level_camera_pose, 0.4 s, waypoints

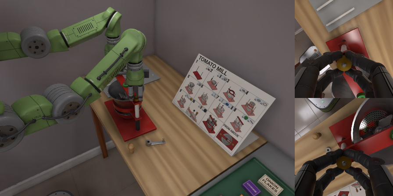R -49 577 676, 0 100 0, -2 0 100, 0, tips 19 -7 145, 18 8 145, -18 8 146, -18 -8 145. L -153 576 881, 0 100 0, 100 0 2, 3, tips 19 9 146, 18 -10 146, -18 -8 146, -18 10 147. Base. Camera 794, 0 65 76, 100 0 0
R488644419500600500498500600000t500500500i500500500m500500500r500500500 L462644470500600500600500502003t500500500i500500500m500500500r500500500 B500500500

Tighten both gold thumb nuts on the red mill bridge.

R488644419501600500576499565001t499499500i500501500m500500499r500499500 L462644470499600500567500426002i500501500m500498501r500499500
